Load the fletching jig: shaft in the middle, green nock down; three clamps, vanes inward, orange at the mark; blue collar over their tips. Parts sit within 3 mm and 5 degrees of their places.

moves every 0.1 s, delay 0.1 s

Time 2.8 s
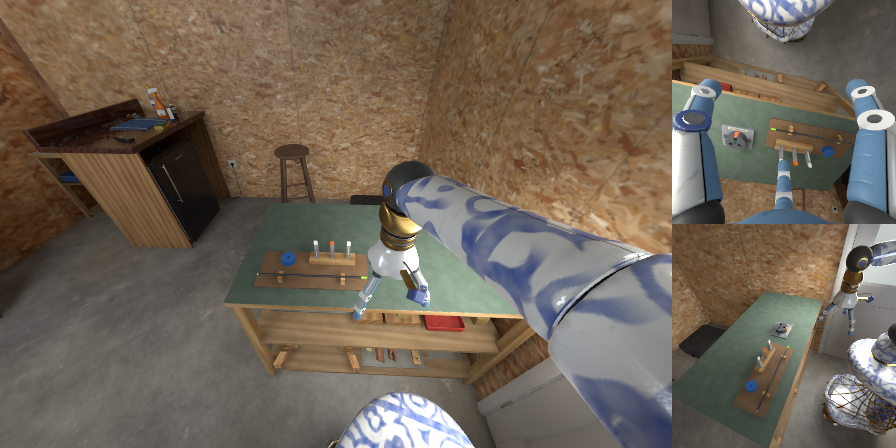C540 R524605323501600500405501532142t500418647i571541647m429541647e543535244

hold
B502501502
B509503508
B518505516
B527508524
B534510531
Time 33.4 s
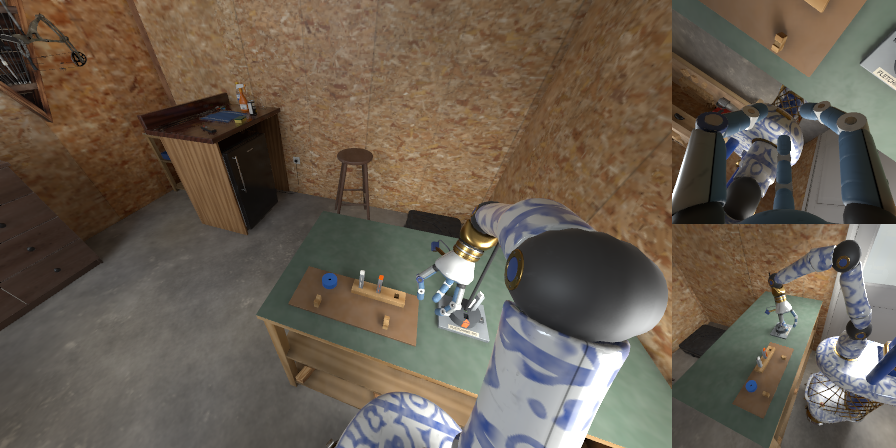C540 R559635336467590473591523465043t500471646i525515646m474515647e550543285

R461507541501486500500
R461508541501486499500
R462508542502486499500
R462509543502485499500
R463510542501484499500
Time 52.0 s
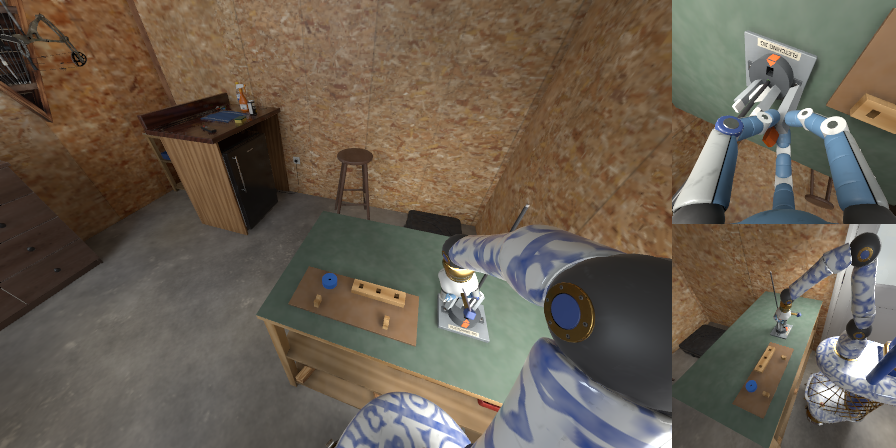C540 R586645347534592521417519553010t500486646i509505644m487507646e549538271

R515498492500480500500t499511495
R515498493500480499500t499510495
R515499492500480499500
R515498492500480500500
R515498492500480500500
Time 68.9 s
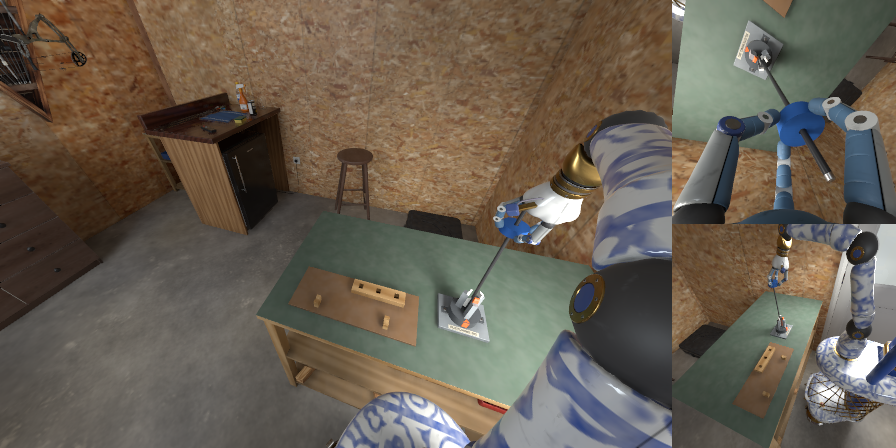C540 R606593351507597525530474592046t500486647i535520647m466520647e554538270

R497549491
R496548491
R497548491501500500500
R497548491
R498546492501500499500
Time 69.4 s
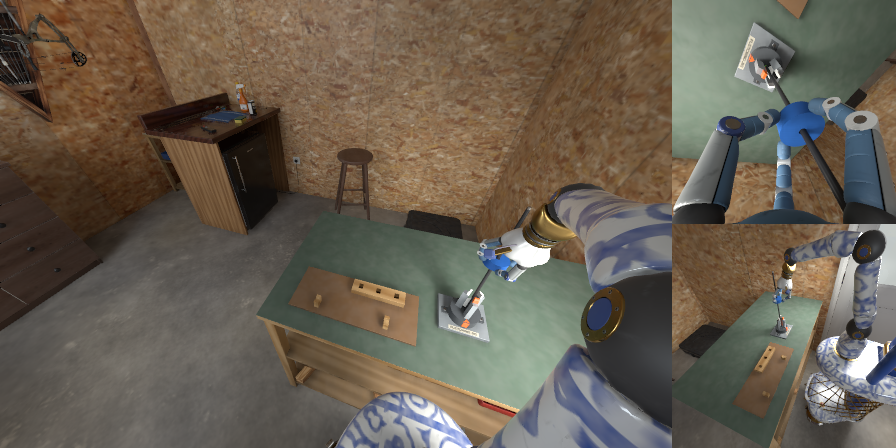C540 R604619347508596526529473592046t500486647i535520647m466520647e552537267

R498544493
R498538495e501503512
R499531496
R499521498
R500512499
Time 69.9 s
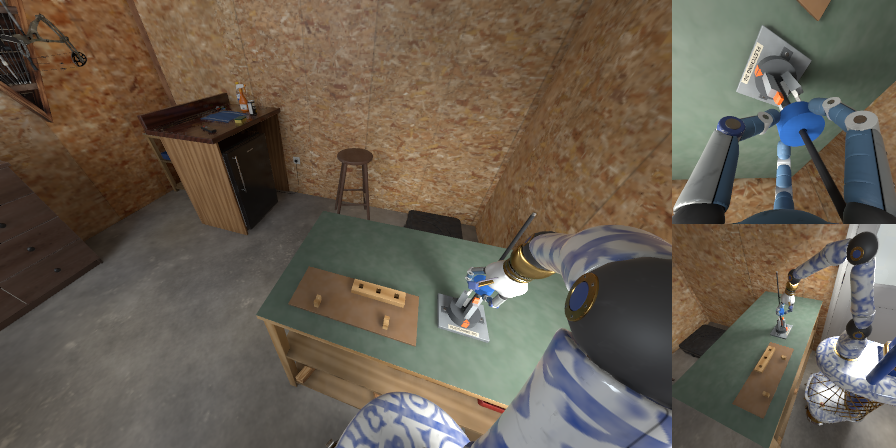C540 R603640344508596527529472591046t500486647i535520647m466520647e554539272

R500505500
hold
hold
hold
hold
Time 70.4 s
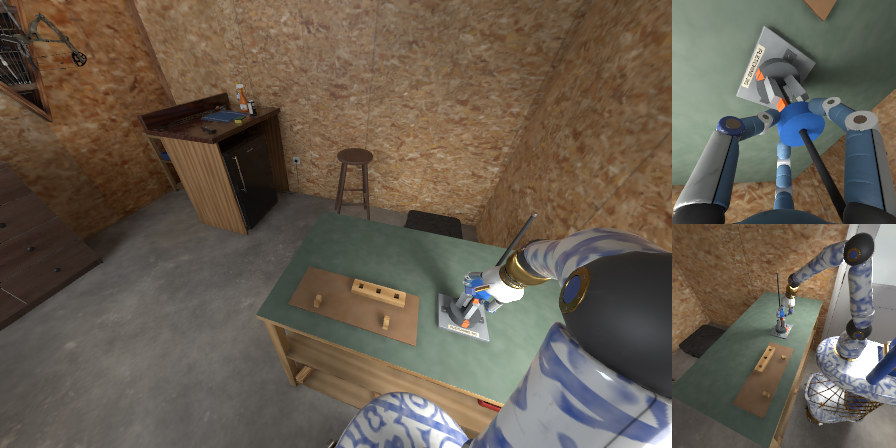C540 R603644343508596527529472591046t500486647i535520647m466519647e554539273

R500500500
R500502500501500500500
R499505499
R499507499
R499507500
R499507500
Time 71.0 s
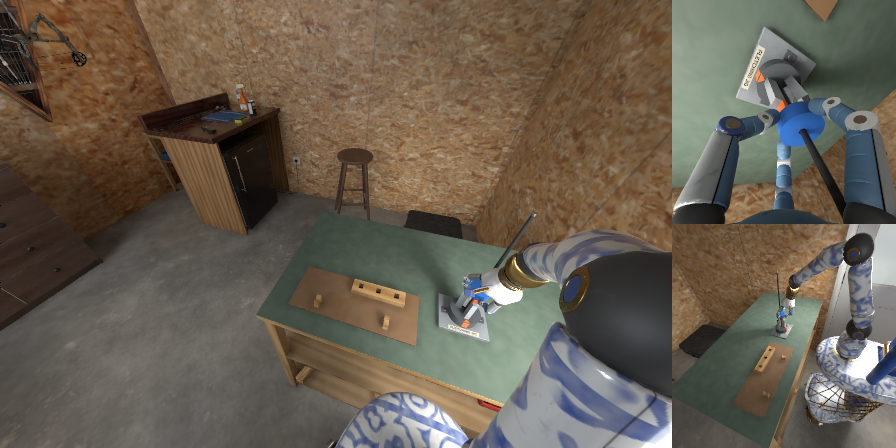C540 R603646343508596528529471591046t500486647i535520647m466519647e555540274

R500505500501500500500
R500503500
hold
hold
hold
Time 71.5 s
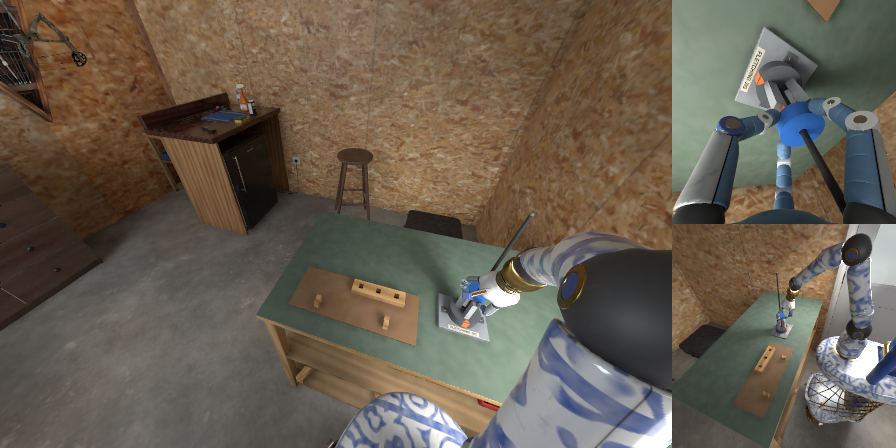C540 R602648343508595529529470591046t500486647i535520647m466520647e555540275

Rt500495499i507504500m493504500
Ri508505501m492505501
Rt500494500i509505501m492505501
Ri505503500m493504500
Ri501501499m497501499
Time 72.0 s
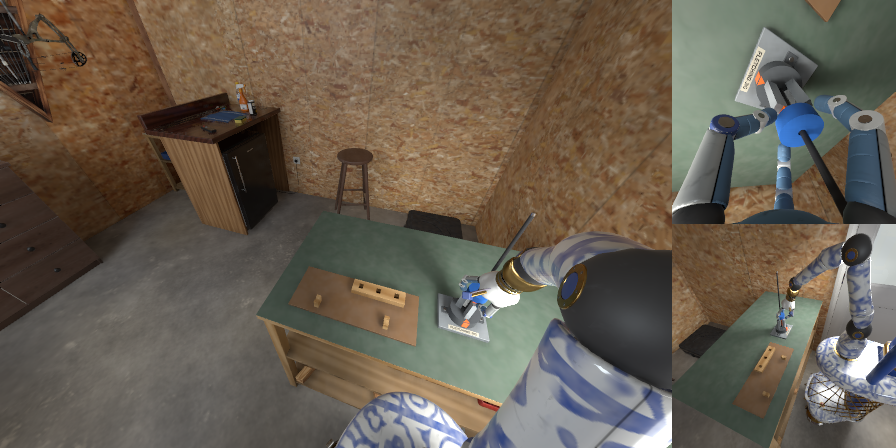C540 R602648343508595529529470591060t500481646i542524648m460524647e555540275

Rt500499500m499500499
Ri499499499
Ri499499499
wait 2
R500496500t500496500i495498500m505497500
R500493500501500499500i491495500m510494500
R500490501503501498500t500496500i490494500m510494500
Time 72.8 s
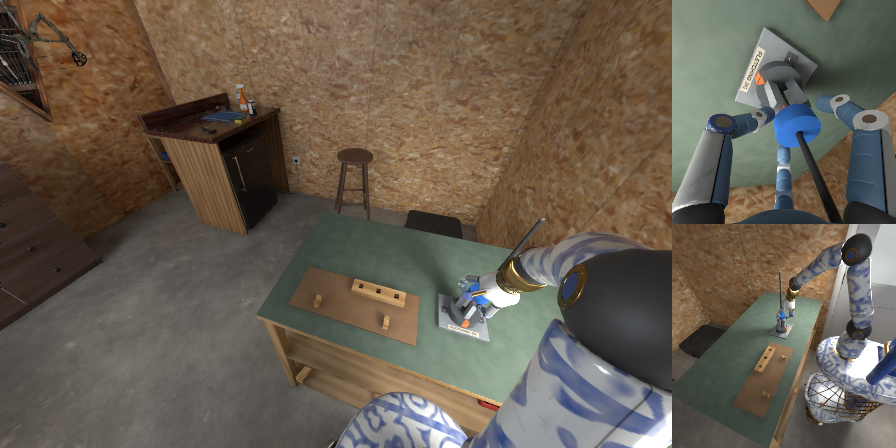C540 R602648343508595529529470591063t500479646i541524646m458524647e555540274

R500489502505501498500i490494500m510494500
R500492503505501498500i490494500m511494500
R500495502504500498500i490494500m511494500
R500498502502500499500t500504499i497498499m503498499
Rt500511496i488493495m512493495
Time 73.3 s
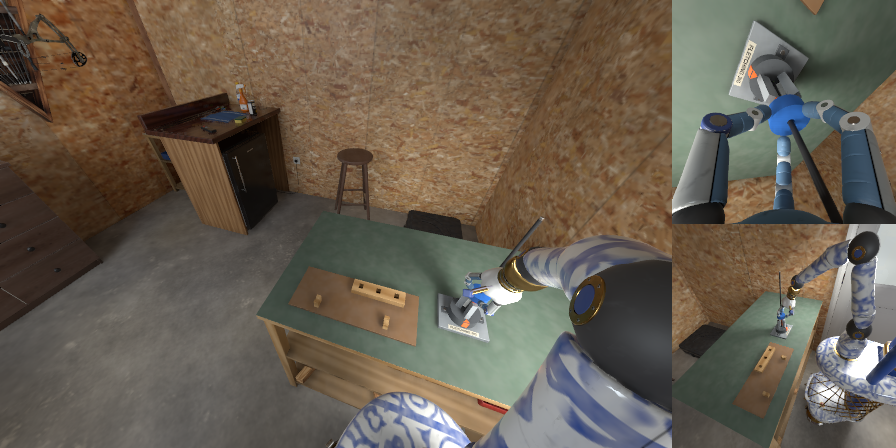C540 R603643344512593534529464588044t500475646i528516647m472516647e553538270

Rt500499500i497498500m503498500
Rt500503499i493496498m508496498
Rt500494502i503502502m497502502
R501501499i502501502m498501502
R501502498m497502502
